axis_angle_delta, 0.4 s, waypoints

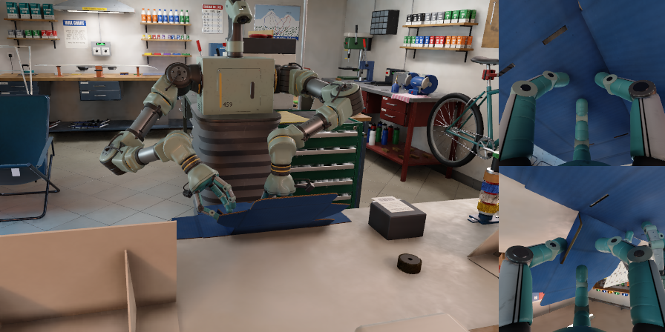R 518 -131 929, 51 52 -69, -32 86 41, 43, tips 0 -30 147, 25 14 147, -25 14 147. L 486 41 868, 1 0 -100, 100 0 1, 40, tips 0 28 147, 24 -14 146, -24 -14 146. Base. Camera 1543 -328 1393, -92 24 -30, 24 97 2

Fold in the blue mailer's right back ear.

right position: 2.2 7.7 -0.8; rotation: -0.42 0.86 -0.31 11.4; gripper: 4.1; thumb: 0.0 0.2 0.0; index: 0.0 0.0 0.0; middle: 0.0 0.1 0.0
left position: 0.0 0.2 -0.9; rotation: 0.61 0.79 -0.05 0.5; gripper: 5.6; thumb: 0.0 1.0 0.3; index: 0.6 -0.3 0.2; middle: -0.6 -0.3 0.2
base: 0.0 0.0 0.0
